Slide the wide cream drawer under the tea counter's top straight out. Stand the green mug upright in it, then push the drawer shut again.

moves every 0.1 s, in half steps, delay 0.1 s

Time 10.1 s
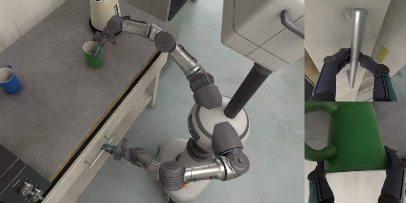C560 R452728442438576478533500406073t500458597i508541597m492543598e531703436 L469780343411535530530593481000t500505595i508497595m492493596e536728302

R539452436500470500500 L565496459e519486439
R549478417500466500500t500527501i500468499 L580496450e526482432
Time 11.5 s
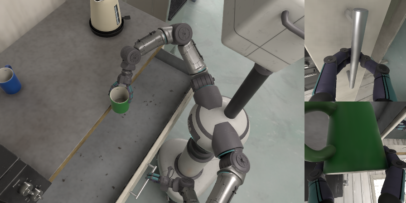C560 R488721375480576438595500469073t500457597i508541598m492542598e543689433 L518780313411535530530593481000t500505595i508497595m492494596e562723265

R530498445500478500500
R520498466498488500500
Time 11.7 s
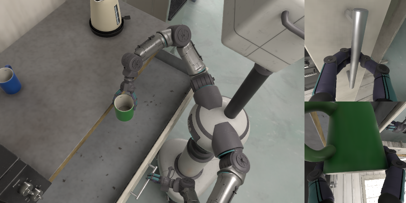C560 R492722367487576436598500480073t500457597i508541598m492542598e541688430 L519780312411535530530593481000t500505595i508497595m492494596e562722264

R510498486498494500500
R506496497
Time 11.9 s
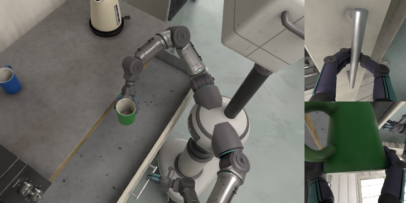C560 R493722364489575435599500483073t500457597i508541598m492542598e540688429 L519780312411535530530593481000t500505595i508497595m492494596e562722264

hold
Li500514491
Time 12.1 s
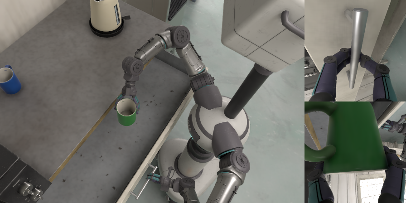C560 R494722364489575435599500484073t500457597i508541598m492542598e540688428 L519780312411535530530593481000t500505595i508497595m492494596e562722264

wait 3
R501496504
hold
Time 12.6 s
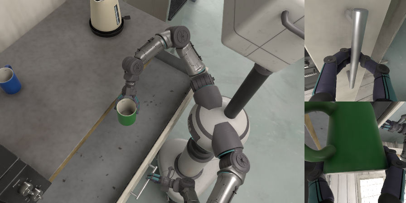C560 R494722364489575435599500484073t500457597i508541598m492542598e540688428 L519780312411535530530593481000t500505595i508497595m492494596e562722264

R502498502
hold
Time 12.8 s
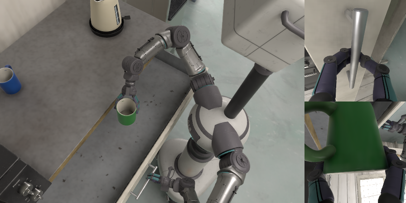C560 R493722365489575435599500484073t500457597i508541598m492542598e540688429 L519780312411535530530593481000t500505595i508497595m492494596e562722264

Rt500526501i500467498
R500502500 Lt500487493i500507497m500511495
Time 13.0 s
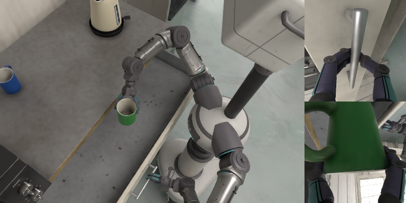C560 R494722365489575435599500484073t500457597i508541598m492542598e540688429 L519780312411535530530593481000t500505595i508497595m492494596e562722264

R500516502 Lt500499500i500501500m500501500
R500538502 Lt500501500i500499500m500499500
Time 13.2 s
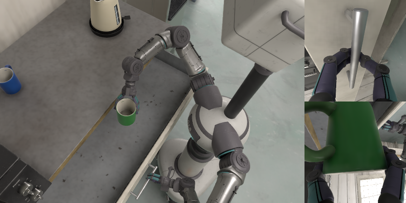C560 R493722364489575435599500484073t500456597i508540598m492541598e540688429 L519780312411535530530593481000t500506595i508497595m492494596e562722264

R496564503i500469499m500479502
R496586503 Lt500499499i500500499m500500499
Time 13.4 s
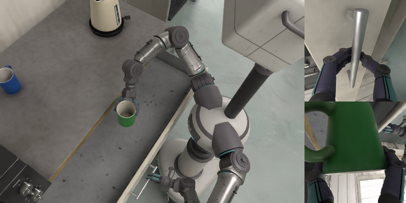C560 R493728365489575435599500484073t500456597i508540598m492541598e539689429 L519780312411535530530593481003t500509596i508495596m492492597e562722264

R499600504 Lt500499499i500500499m500499499
R501604504 Lt500503499i500495499m500495499
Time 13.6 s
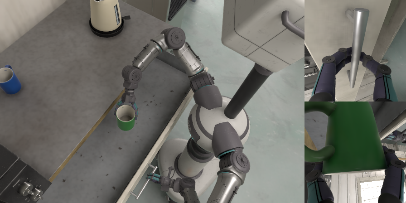C560 R493739365489575435599500484073t500456597i508540598m492541598e537692430 L519780312411535530530593481004t500509596i508495596m492492596e562722264

R500604502 Lt500509500i500488500m500490500
R500598502 Lt500512500i500485501m500490501
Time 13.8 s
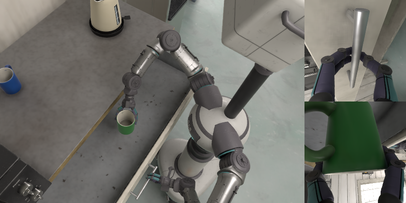C560 R492751365489575435599500484073t500456597i508540598m492541598e533696431 L519780312411535530530593481008t500510595i508493595m492490596e562722264

R502590502 Lt500508500i500490501m500493501
R502572500 Lt500503500
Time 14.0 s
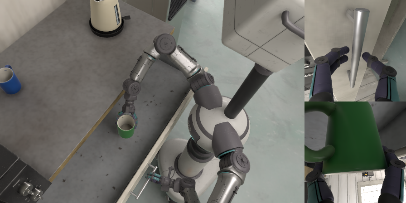C560 R492762365489575435599500483073t500456597i508540598m492541598e529701430 L519780312411535530530593481023t500518596i508484596m492484596e563722264

R502548500502500500500 Lm500499500
R500532500t500514503i500484501m500490502 Li500500501
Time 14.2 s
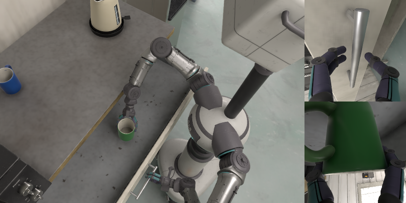C560 R493768365489575435599500483073t500456597i508540598m492541598e526706430 L519780312411535530530593481026t500520595i508482596m492482597e563722264

R500522502t500501500i500500501m500500501
R500512502t500499500i500501500
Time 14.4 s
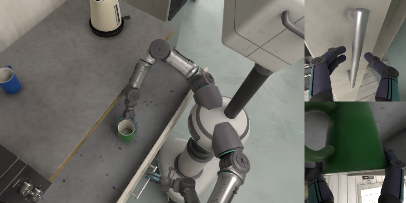C560 R492773365489576435599500484074t500455596i508540598m492541598e525708429 L519780312411535530530593481026t500519596i508481597m492482597e563722264

Rm500500501
R502500500t500500501i500500501
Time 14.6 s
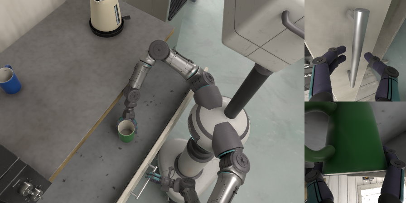C560 R492773365489575435599500483079t500453596i508542598m492545598e524709429 L519780312411535530530593481026t500519596i508481597m492482597e563722264

Rt500500501i500500501m500498501
Rt500497500i500504500m500502500
Rt500494498i500509497m500507497
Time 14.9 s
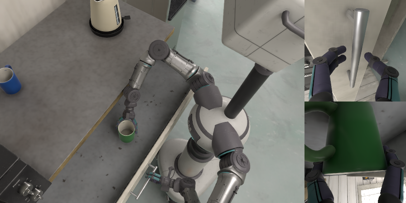C560 R493773365489576435599500483082t500451596i508543599m492546598e524709429 L519780312411535530530593481026t500519596i508482597m492482597e563722264

Rt500494497i500511495m500508496
Ri500507497m500508496
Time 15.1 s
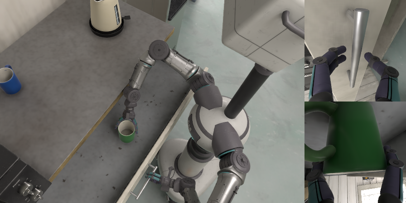C560 R493773365489576435599500483083t500448595i508546598m492549597e524709429 L519780312411535530530593481026t500519596i508482597m492482597e563722264

Rm500504498
Rt500501500m500499500
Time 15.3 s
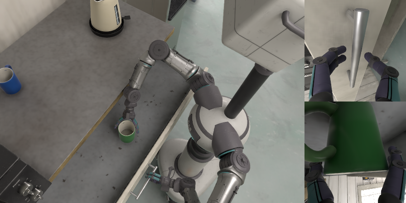C560 R493774365489576435599500483083t500445593i508552595m492554594e524709429 L519780312411535530530593481026t500519596i508482597m492482597e563722264

R500494500m500498501
R500486500
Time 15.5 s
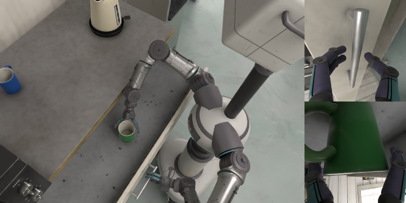C560 R493774365489576435599500484083t500444593i508553595m492556594e524709429 L519780312411535530530593481026t500519596i508482597m492482597e563722264

R500470500t500501501
R500450500
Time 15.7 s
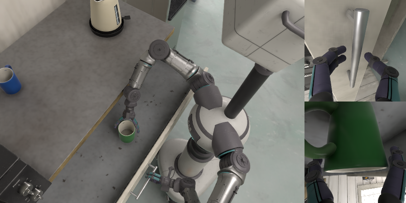C560 R493772365489576435599500484083t500446593i508553595m492554594e524708429 L519780312411535530530593481026t500519596i508482597m492482597e563722264

R500432500e525460503 L496500503
R500418500e529454503 L489500508
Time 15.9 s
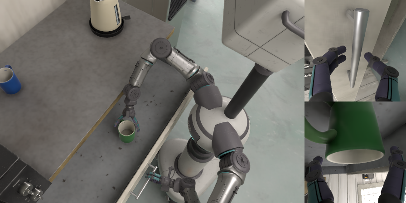C560 R493767365489576435599500484083t500446594i508553595m492554595e526705430 L519780312411535530530593481026t500519596i508482597m492482597e563722264

R500418502e529460505 L482500512
R498426502e527470505 L474500515
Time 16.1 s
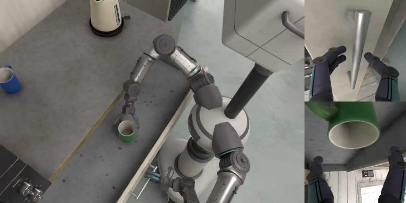C560 R493758365489576436599500483083t500446594i508553595m492554595e529700430 L518780313411535530530593481026t500519596i508482597m492482597e561722265

R498442502e521478502 L467500521
R500462500 L457498529
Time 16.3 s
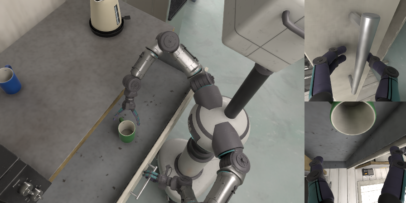C560 R493750365489576436599500483083t500446594i508553595m492554595e532696430 L515780315411535530530593481025t500519596i508484596m492482597e559722267

R498480500 L440500538i500496501
L425500545i500494502
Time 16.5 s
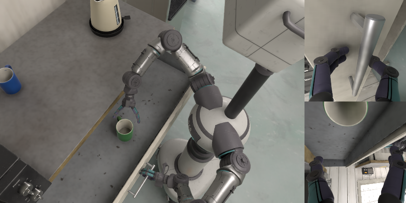C560 R493746365489576436599500484083t500446594i508553595m492554595e534695430 L513780316411535530530594481024t500519596i508486595m492482597e556722270

L418500550i500493502
R500500500 L416500553i500491503
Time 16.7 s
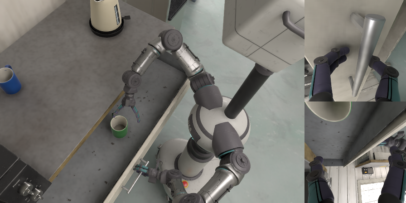C560 R493745365489576436599500483083t500446594i508553595m492554595e534694430 L504780322411535530530594481023t500519596i508487595m492483596e551722275

L416500553i500490503m500498501
L416498553i500490503
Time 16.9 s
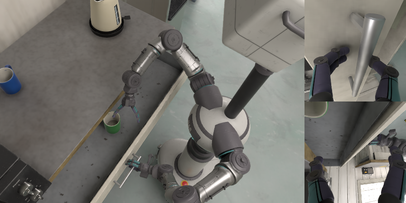C560 R492745365489576436599500483083t500446594i508553595m492554595e534694430 L495780327411535530530593481023t500519596i508486595m492483596e546722281

L414498553i500489503m500499500
L414498553i500488503
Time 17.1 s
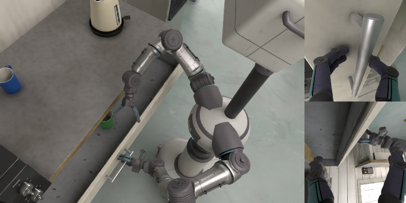C560 R493745365489576436599500483083t500446594i508553595m492554595e534694430 L486780333411535530530593481024t500519596i508486595m492482597e542723288

L416498553i500487503
L416498553i500487503
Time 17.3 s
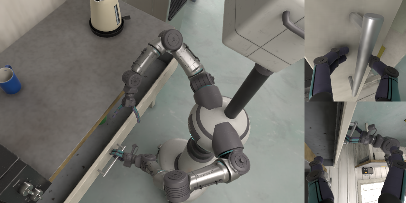C560 R493745365489576436599500484083t500446594i508553595m492554595e534694430 L477780338411535530530593481024t500519596i508486595m492482597e539725295

L422498550i500486503
L431498544i500485503
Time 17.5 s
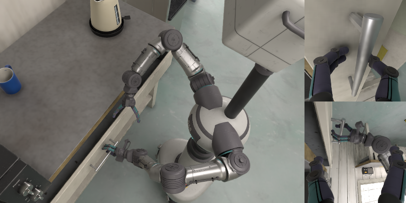C560 R493745365489576436599500484083t500446594i508553595m492554595e534694430 L468780344411535530530593481024t500519596i508485595m492482596e536728302

L446498535i500485503
L460498526i500485503
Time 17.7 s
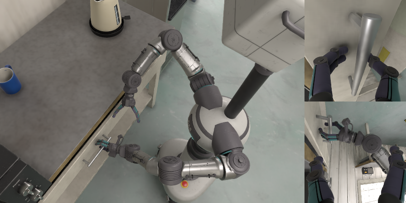C560 R492745365489576436599500484083t500446594i508553595m492554595e534694430 L461780348411535530530593481025t500519596i508484596m492482596e535732310

L471498518
L478498512
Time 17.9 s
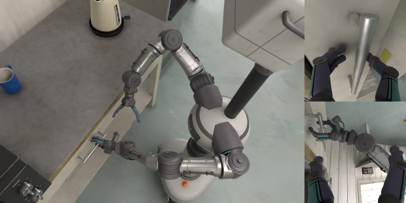C560 R492745365489576436599500484083t500446594i508553595m492554595e534694430 L457780351411535530530593481026t500519596i508481597m492482596e535736315

L485498509i500492500
L489502506i500491501
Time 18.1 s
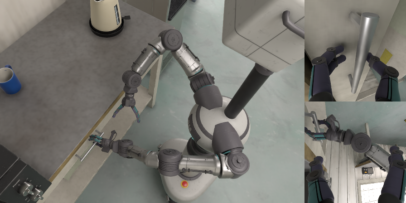C560 R493745365489576436599500484083t500446594i508553595m492554595e534694430 L455780352411534530530594481027t500519596i508479598m492482596e536738317

Li500490502
hold
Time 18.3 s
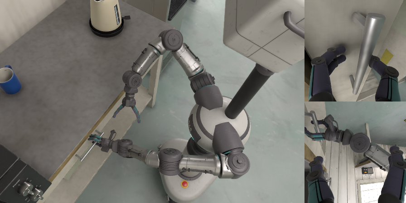C560 R493745365489576436599500484083t500446594i508553595m492554595e534694430 L454779352411534530529594482027t500519596i508481596m492482596e536738318

hold
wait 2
R494502503 Li500490504
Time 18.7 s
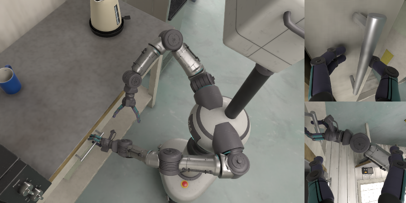C560 R493745365489576436599500484083t500446594i508553595m492554595e534694430 L454779353411534530529594482026t500519596i508481595m492482596e536739318

R493502503
hold
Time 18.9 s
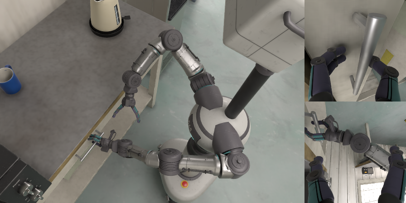C560 R492745365489576436599500484083t500446594i508553595m492554595e534695430 L454779353411534530529594482026t500519596i508481595m492482596e536739318

hold
L502506500
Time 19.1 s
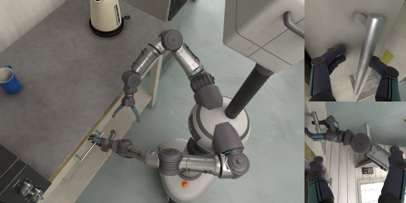C560 R492745365489576436599500484083t500446594i508553595m492554595e534695430 L454779353411534530529594482026t500519596i508482596m492482596e536739318

L515506493t500503501i500486504m500497501
L533498483t500506500i500483501m500494500
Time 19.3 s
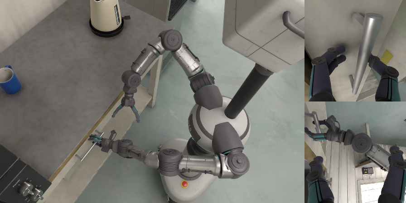C560 R492745366489576436599500483083t500446594i508553595m492554595e534695430 L455780352411534530530594482028t500519596i508479598m492482596e536738317

L554486473t500509500i500482498m500491500
L573480466t500511500i500494498m500489500e505440432
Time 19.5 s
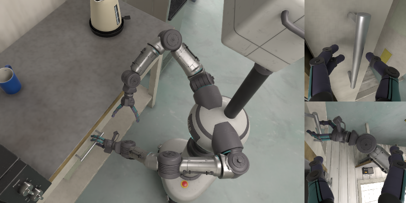C560 R492745366489576435599500483083t500446594i508553595m492554595e534695430 L459779350411535530530594481038t500523596i508468599m492478597e535734314

R500500502 L581478466t500512500i500498498m500488500e513444430
L576478469t500512500i500499499m500488500
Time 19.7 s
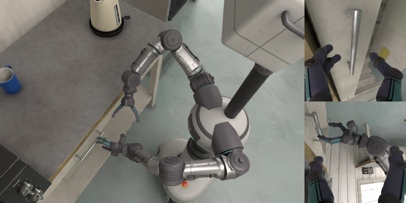C560 R492745366489576435599500484083t500446594i508553595m492554595e534695430 L465777347411535530530593481048t500527596i508463598m492474597e536727306

L566484473t500512500i500494499m500488500
L547490479t500512500i500491500m500488500
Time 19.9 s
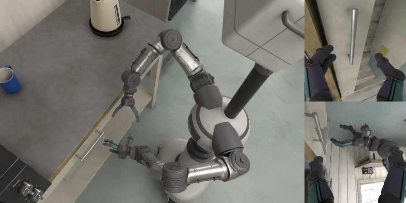C560 R492745366489576435599500484083t500446594i508553595m492554595e534695430 L475774343411535530530594481061t500536596i508463597m492465597e538722300

R502498498 L528494488t500511500i500490500m500488499
L513496495t500506501i500492500
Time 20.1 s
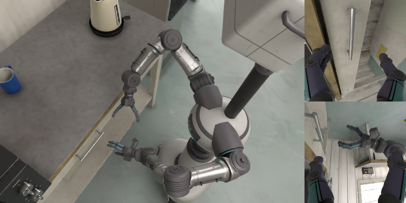C560 R492745366489576435599500484083t500446594i508553595m492554595e534695430 L480774341411535530530593481075t500544596i508457597m492457597e539719296

R500500500 Lt500505500m500495500
Lm500498500
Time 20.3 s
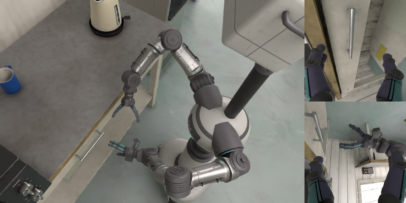C560 R492745366489576435599500484083t500446594i508553595m492554595e534695430 L481773341411535530530593481083t500548597i508452597m492452597e540718295

hold
hold
hold
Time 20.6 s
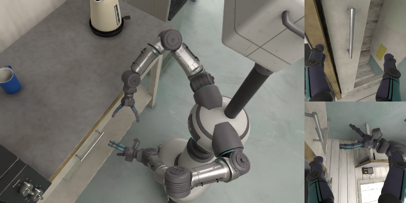C560 R492745366489576435599500484083t500446594i508553595m492554595e534695430 L481773341411535530530593481083t500550596i508451597m492451597e540718295

L500502500
hold
hold
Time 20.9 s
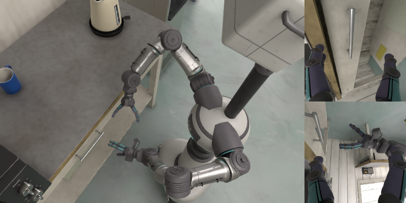C560 R492745366489576435599500484083t500446594i508553595m492554595e534695430 L481773341411535530530593481083t500550596i508451597m492451597e539719295

hold
hold
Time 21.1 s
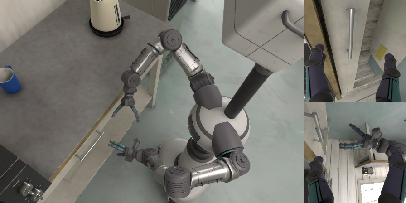C560 R492745366489576435599500484083t500446594i508553595m492554595e534695430 L481774341411535530530593481083t500550596i508451597m492451597e539719295

hold
hold
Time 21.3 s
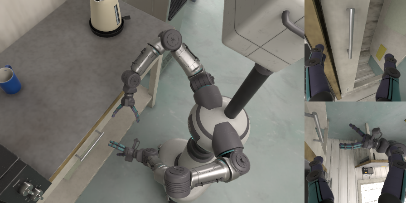C560 R492745366489576435599500484083t500446594i508553595m492554595e534695430 L481774341411535530530593481083t500550596i508451597m492451597e539719295

hold
hold
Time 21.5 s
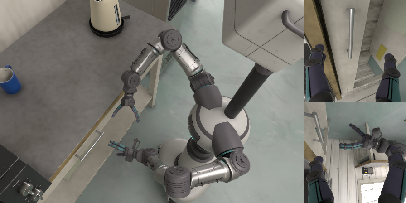C560 R492745366489576435599500484083t500446594i508553595m492554595e534695430 L481774341411535530530593481083t500550596i508451597m492451597e539719295

hold
hold
